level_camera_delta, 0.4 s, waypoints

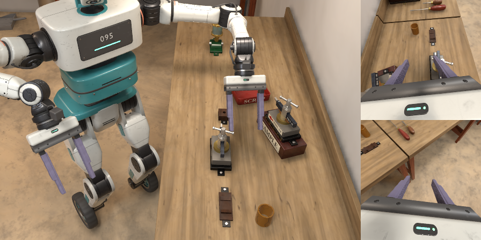R -273 805 607, 36 81 -47, -80 0 -61, 75. L 219 840 856, 4 77 -64, -100 0 -7, 84. Base. Camera 979, 1 69 73, 100 -1 0

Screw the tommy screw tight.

R500501500500500500500 L470503478500500500500 B500500500
